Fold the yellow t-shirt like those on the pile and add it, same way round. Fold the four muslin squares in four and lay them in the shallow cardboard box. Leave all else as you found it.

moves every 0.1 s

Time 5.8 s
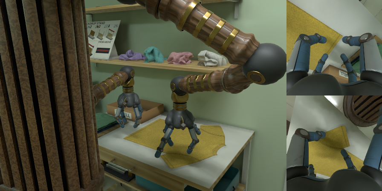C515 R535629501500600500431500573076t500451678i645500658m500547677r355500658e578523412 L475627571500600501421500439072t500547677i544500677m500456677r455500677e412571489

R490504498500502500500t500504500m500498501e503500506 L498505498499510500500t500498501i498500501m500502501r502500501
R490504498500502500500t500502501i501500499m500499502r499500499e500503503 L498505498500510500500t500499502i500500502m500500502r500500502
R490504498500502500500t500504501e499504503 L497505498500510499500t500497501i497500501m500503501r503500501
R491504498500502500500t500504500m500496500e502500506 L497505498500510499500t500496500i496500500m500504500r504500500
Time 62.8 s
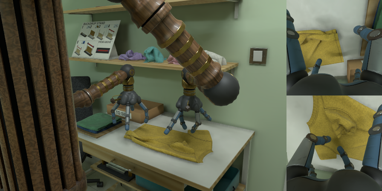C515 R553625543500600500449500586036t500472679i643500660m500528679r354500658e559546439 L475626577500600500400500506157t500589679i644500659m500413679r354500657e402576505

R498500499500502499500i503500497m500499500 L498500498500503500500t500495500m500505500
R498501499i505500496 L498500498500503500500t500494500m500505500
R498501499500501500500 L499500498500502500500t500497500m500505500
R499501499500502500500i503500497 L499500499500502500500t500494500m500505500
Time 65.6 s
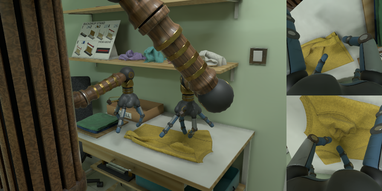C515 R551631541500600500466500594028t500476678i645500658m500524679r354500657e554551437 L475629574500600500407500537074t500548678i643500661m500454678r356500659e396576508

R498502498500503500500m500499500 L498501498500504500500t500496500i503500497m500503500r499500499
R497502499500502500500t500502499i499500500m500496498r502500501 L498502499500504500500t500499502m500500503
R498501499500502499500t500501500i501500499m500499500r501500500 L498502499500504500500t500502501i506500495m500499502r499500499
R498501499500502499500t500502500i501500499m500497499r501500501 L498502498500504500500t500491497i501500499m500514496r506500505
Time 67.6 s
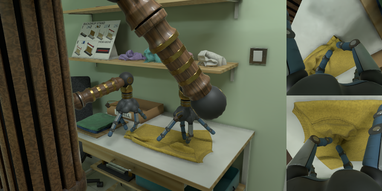C515 R549637538500600500483500599023t500479679i643500660m500521679r354500658e548556434 L474635571500600500422500563021t500521677i645500658m500480677r356500659e389576510

R498500500500501500500 L499501499500501500500t500499500i501500500m500501500r499500499
Lt500496499i498500502m500505498r501500501
Lt500493496i493500506m500510494r507500505
Lt500503501i502500499m500496502r498500498
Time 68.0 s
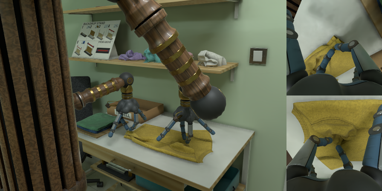C515 R549638538500600500484500599023t500479679i643500660m500521679r354500658e547556435 L474635571500600500423500563002t500513674i640500663m500491671r361500663e389576510

Lt500501501i499500500m500500501r500500501
R499500499 Lt500508505i506500495m500489507r494500495
Lm500492504
R500501499 Lt500506502m500491503
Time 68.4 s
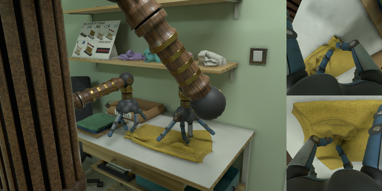C515 R549638538500600500484500599023t500479679i643500660m500521679r354500658e547556434 L474635571500600500423500563021t500521678i646500658m500481678r355500658e389576510

R500502499 L498500499
R499502500 L498500498m500496501
R499502500 Lt500502500m500497500
R499502499t500499500m500501500 L499500499m500498500
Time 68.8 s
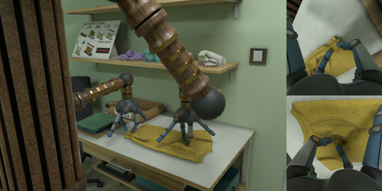C515 R549639538500600500484500599023t500479679i643500660m500521679r354500658e547556435 L473635571500600500423500563029t500525679i646500658m500476679r355500658e389576511

R499503499 L499501499
R500503500 L499502498
R500502500 L499503498
R499501499m500501500 L499503499
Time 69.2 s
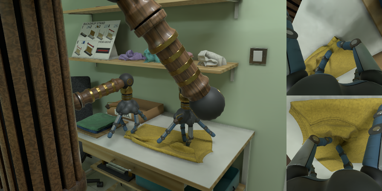C515 R549641538500600500484500599025t500478679i643500660m500522679r354500658e547556435 L474637570500600500423500563030t500525679i646500658m500475679r355500658e388576511

R499501499 L499503499
hold
L500500499
hold
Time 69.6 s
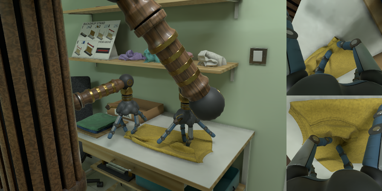C515 R549641538500600500484500599025t500478679i643500660m500523679r354500658e546557435 L474638570500600500423500563030t500525679i646500658m500475679r355500658e388576511

hold
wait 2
R499500500 L499501500
L499502499
R498501500 L500503499
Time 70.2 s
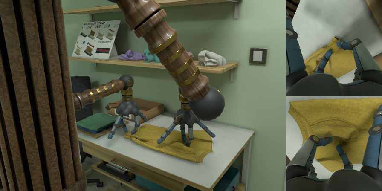C515 R549641538500600500484500599025t500478679i643500660m500523679r354500658e546557435 L474638570500600500423500563030t500525679i646500658m500475679r355500658e388576511

R498501499 L500504499
R499501499 L500505499
R499501500 L499505499
R499501500 L500504498
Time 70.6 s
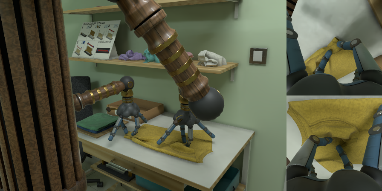C515 R549642538500600500484500599025t500478679i643500660m500523679r354500658e546557435 L474641570500600500423500563030t500525679i646500658m500475678r355500658e388576511

R499501500 L500503499
L500502499
L499501499
hold
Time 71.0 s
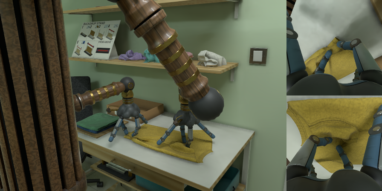C515 R549643538500600500484500599025t500478679i643500660m500523679r354500658e546557435 L475642570500600500423500563030t500525679i646500658m500475678r355500658e388576511

hold
L499500500m500499501
R499500500
hold
R499500499 L499501499
Lm500499500
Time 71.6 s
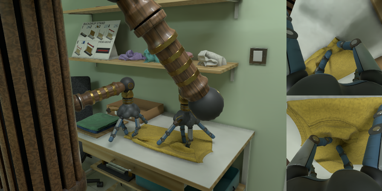C515 R549643538500600500484500599025t500478679i643500660m500523679r354500658e546557435 L475642570500600500423500563031t500525679i646500658m500475679r355500658e388576511

hold
R499500500 L499500500
L499501500
hold
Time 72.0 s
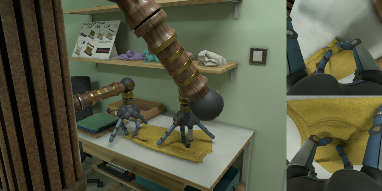C515 R549643538500600500484500599025t500478679i643500660m500523679r354500658e546557435 L475642570500600500423500563031t500525679i646500658m500475679r355500658e389576511

R499500499
L498501499
hold
R499500500
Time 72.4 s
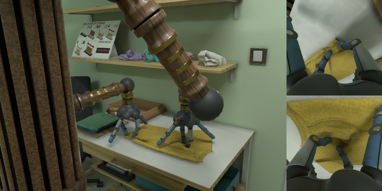C515 R549644538500600500484500599025t500478679i643500660m500523679r354500658e546557435 L474643570500600500423500563031t500525679i646500658m500475679r355500658e388576511

L500500500
Rt500501500i503500497m500499500 L500501500t500499500m500501500
R499500499t500504498i501500499m500494497r501500501 Lt500497499i499500501m500505498r501500501
Rt500506497i497500502m500492496r505500505 Lt500493497i496500504m500510496r505500504
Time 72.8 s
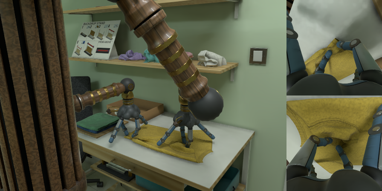C515 R549644538500600500484500599019t500480678i642500661m500519677r355500659e546557435 L475643570500600500423500563026t500523678i646500658m500478678r355500658e389576511

Ri495500504m500494497r508500507 L498500499t500491496i491500507m500513494r508500506
R499500500t500502499i495500504r508500507 L498501499t500494497i491500507m500509496r508500506
Rr507500505 Lt500498500i492500506m500503499r508500506
Rr504500503 L499500500t500502502i492500506m500497502r508500505
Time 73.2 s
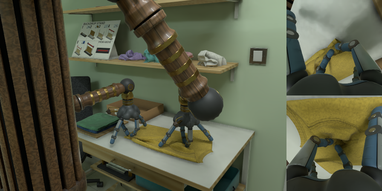C515 R549644538500600500484500599012t500483676i634500668m500515675r365500667e546557435 L474644570500600500423500563010t500517676i635500666m500487674r365500665e388576511

Rt500499501i501500499m500501501r503500502 L499500500t500503502i492500505m500496503r508500505
R499500499r503500502 L499501500m500496503
R499501499i503500498r502500501 Lt500502501i498500501m500496502r501500502
Ri505500496m500501501 Li503500498r498500499
